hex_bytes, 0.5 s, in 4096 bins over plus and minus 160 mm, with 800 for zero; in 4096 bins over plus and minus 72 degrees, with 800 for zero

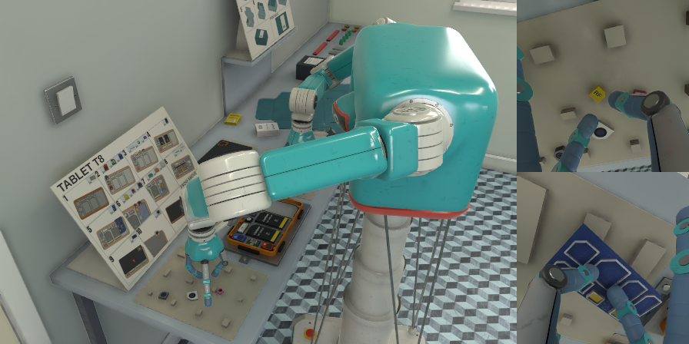R 117 776 1157, 0 100 -1, -70 -1 -71, 16, tips 0 -14 123, 81 0 120, 0 15 123, -80 0 121. L -130 800 736, 1 100 0, 99 -1 12, 18, tips 0 16 123, 90 0 114, 0 -16 123, -96 0 109. Base. Camera 837, -1 57 82, 100 1 0

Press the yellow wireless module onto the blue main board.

8C7BE28117F47FD22BFD68008008007E6800808800800800800800800800800800800800800DAE800800800800800800800800800800800800800800800
